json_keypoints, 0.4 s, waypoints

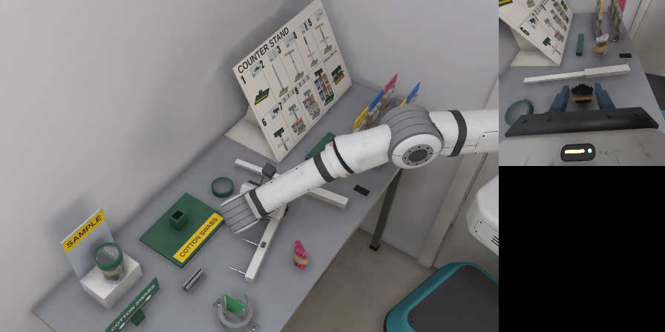R 504 446 829, 30 -77 -56, -93 -37 1, 49. Camera -90 989 1827, 53 -40 -75, -61 -79 -1
{"arm": {"points": [467.7, 538.3, 896.3, 536.0, 459.1, 828.3, 472.4, 433.4, 828.9]}}

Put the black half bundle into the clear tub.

{"arm": {"points": [466.5, 538.4, 901.1, 531.8, 458.0, 833.0, 474.3, 434.8, 833.6]}}
